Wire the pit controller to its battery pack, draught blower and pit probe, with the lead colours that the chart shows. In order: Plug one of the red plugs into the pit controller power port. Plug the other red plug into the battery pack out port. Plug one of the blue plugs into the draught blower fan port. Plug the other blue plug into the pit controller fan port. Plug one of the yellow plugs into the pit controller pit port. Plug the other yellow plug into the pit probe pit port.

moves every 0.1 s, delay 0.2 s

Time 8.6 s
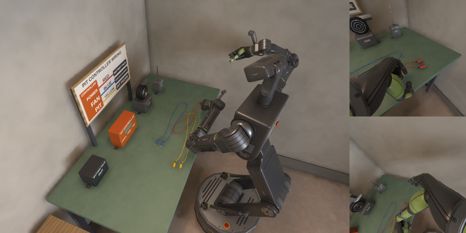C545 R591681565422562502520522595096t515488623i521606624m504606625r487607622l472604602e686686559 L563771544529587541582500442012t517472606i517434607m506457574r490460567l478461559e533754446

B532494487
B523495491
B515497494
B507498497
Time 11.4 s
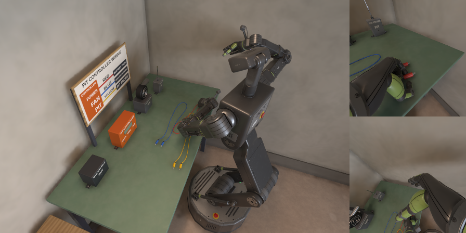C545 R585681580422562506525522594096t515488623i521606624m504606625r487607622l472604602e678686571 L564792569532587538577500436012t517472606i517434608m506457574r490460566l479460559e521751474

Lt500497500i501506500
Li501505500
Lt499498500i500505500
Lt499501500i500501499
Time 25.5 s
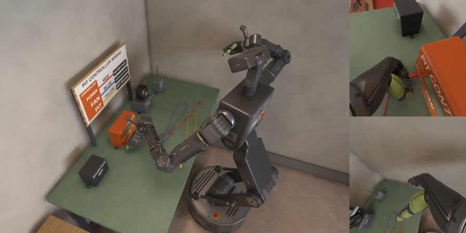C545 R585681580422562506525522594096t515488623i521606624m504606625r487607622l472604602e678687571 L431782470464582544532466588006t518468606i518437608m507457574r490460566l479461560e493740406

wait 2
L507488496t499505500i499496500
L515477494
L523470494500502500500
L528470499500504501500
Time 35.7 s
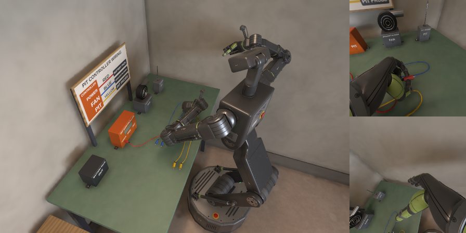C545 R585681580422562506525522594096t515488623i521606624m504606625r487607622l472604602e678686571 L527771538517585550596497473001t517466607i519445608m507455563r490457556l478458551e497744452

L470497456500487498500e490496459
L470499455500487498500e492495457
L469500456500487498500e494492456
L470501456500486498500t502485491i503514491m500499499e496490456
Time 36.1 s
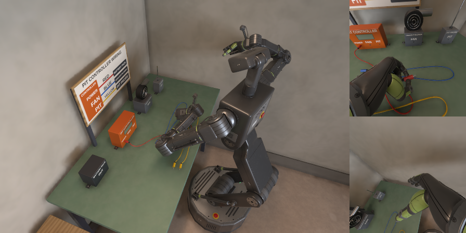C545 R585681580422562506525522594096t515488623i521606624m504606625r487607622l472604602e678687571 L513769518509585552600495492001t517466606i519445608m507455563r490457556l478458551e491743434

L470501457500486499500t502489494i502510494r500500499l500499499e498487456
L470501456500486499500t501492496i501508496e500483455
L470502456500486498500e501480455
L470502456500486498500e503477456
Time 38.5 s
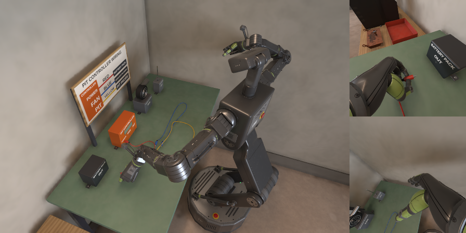C545 R585681580422562506525522594096t515488623i521606624m504606625r487607622l472604602e678687571 L432773405462587532538483591002t518466607i518444608m507455562r490457555l478457550e505688367

L476517505499495500500t501487492i502512493
L479517508499497500500t501489494i502510495
L485513507500498500500t501487493i501512493
L490508505t501492495i499508495
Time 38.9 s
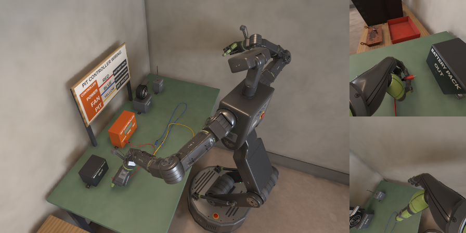C545 R585681580422562506525522594096t515488623i521606624m504606625r487607622l472604602e678687571 L421780403460587528530483594002t518466606i521444609m507455562r490457555l478458551e500698371

L495503503
hold
L501499500i500508496
hold
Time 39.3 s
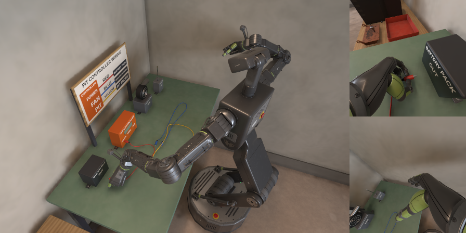C545 R585681580422562506525522594096t515488623i521606624m504606625r487607622l472604602e678687571 L417783405460587528528483594002t518466606i520444609m507455562r490457555l478458551e497705374

hold
hold
hold
L494495504499501499500
L489492508499502498500
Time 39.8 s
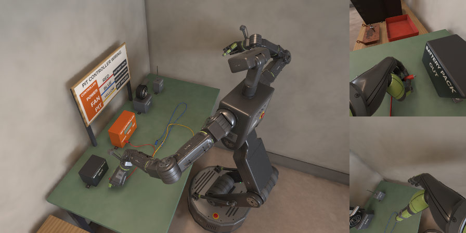C545 R585681580422562506525522594096t515488623i521606624m504606625r487607622l472604602e678687571 L417783405460587528528483594002t518466606i518444609m507455562r490457555l478458551e497705374

L489493508499502498500
L493495505
L497497502500501499500
hold
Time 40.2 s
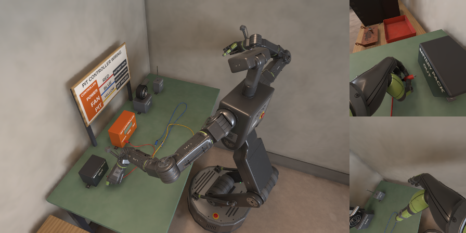C545 R585681580422562506525522594096t515488623i521606624m504606625r487607622l472604602e678687571 L413781407462588528530483594002t518466606i518444609m507455562r490457555l478458551e496708376

hold
hold
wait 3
L496499502500500501500
L492499504500501501500
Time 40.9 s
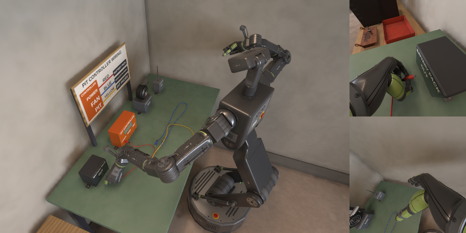C545 R585681580422562506525522594096t515488623i521606624m504606625r487607622l472604602e678687571 L413781407463589528531483594002t518466606i518444609m507455562r490457555l478458551e495708377

L491499505500501501500
L491499504500501501500
L493499503e495501506
L494498502
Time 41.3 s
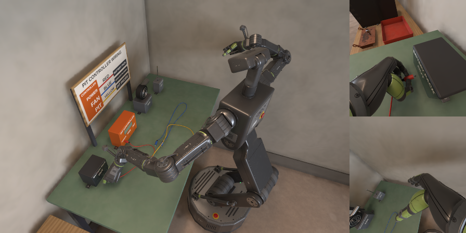C545 R585681580422562506525522594096t515488623i521606624m504606625r487607622l472604602e678687571 L410781409463588529532483593002t518466606i518444609m507455562r490457555l478458551e494710379

L495498503
L495499502
Lt500491496i502509495
Lt501490495i502511494
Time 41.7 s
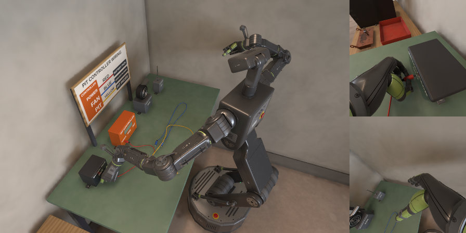C545 R585681580422562506525522594096t515488623i521606624m504606625r487607622l472604602e678687571 L407781410463588529532483593002t518466606i518444609m507455562r490457555l478458551e493711381

Lt501488493i502512492
Lt502486492i503514491
L499499502t502485491i502516490
Lt502483490i500517488
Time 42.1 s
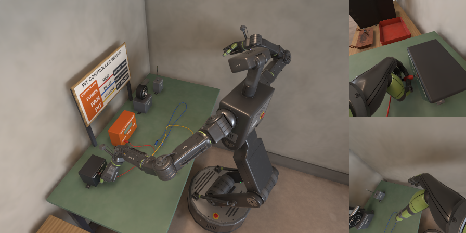C545 R585681580422562506525522594096t515488623i521606624m504606625r487607622l472604602e678687571 L406781409463588529532483593002t517466606i520444609m507455562r490457555l478458551e493711381

Lt503484490
hold
Lt504481488i504520486
L500499502t505477485i505523483
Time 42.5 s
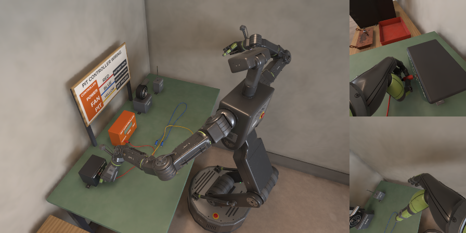C545 R585681580422562506525522594096t515488623i521606624m504606625r487607622l472604602e678687571 L406781410462588529532483593001t516465606i519444609m507455562r490457555l478458551e493711381

L500499503t505477484i505523482
L498499504
L496499504
L495498505
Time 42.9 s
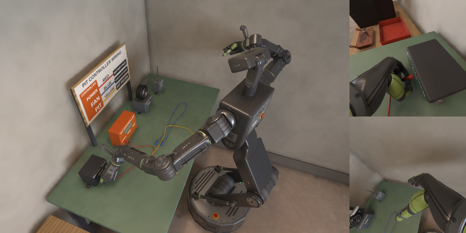C545 R585681580422562506525522594096t515488623i521606624m504606625r487607622l472604602e678687571 L406781410463588529532483593001t517465606i518444609m507455562r490457555l478458551e493711382

L494498505
L492498506
L491498507
L492498507
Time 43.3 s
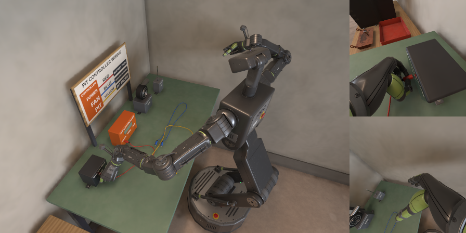C545 R585681579422562506525522594096t515488623i521606624m504606625r487607622l472604602e678687571 L406781410463588528532483593001t517465606i518443609m507455562r490457555l478458551e492712383

L492497507
hold
hold
hold
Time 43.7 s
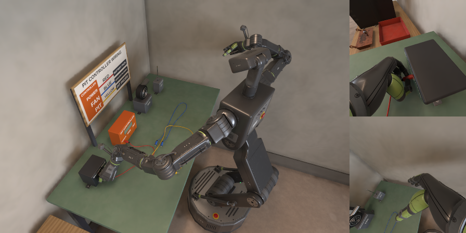C545 R586681579422562506525522594096t515488623i521606624m504606625r487607622l472604602e678687571 L404781411463588528531483593000t516464606i518443609m507455562r490457555l478458551e491713384

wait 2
L494498506t503488494i503514492
L496498504t501500500i500501500
L499499501t500502500i500498500
L503501499t500505500i499496500
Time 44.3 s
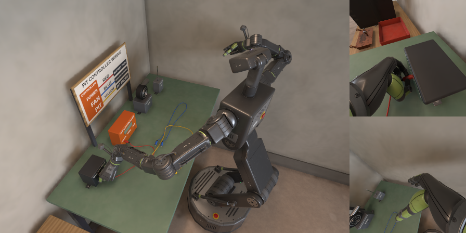C545 R586681579422562506525522594096t515488623i521606624m504606625r487607622l472604602e678687571 L404781411463588528532483593001t515464606i518443609m507455562r490457555l478458551e491713384

L508500498501500502500t500505501i500496499
L511498498501500503500t500503500
L512497497501501503500t500499500i500499500
L511497498501501503500t501499500i500499500m500501504r500502504l500501503
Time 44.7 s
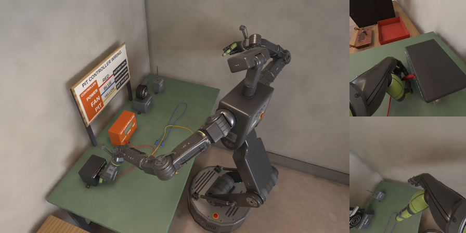C545 R585681580422562506525522594096t515488623i521606624m504606625r487607622l472604602e678687571 L405781411461587530533483593008t516469606i518439609m507455562r490457555l478458551e492712382

L507498499501500502500t501499500m500501505l500501504
Li500500499m500500506r500503504l500501502
Lt501500500m500500506r500501505l501502503
Lm499501505l501502503
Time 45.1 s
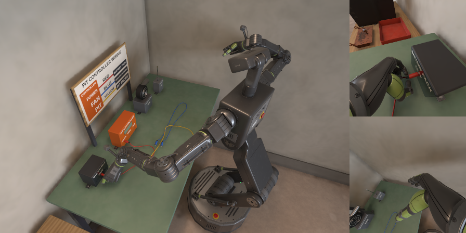C545 R585681580422562506525522594096t515488623i521606624m504606625r487607622l472604602e678687571 L409781410458585531534483593007t516468606i518437609m507456567r490459559l478459554e495709378

Lm499501504r500499503l501501503
Lm500501503r500500502
Lm500500502r500500502l500500502
Lr500500502
hold
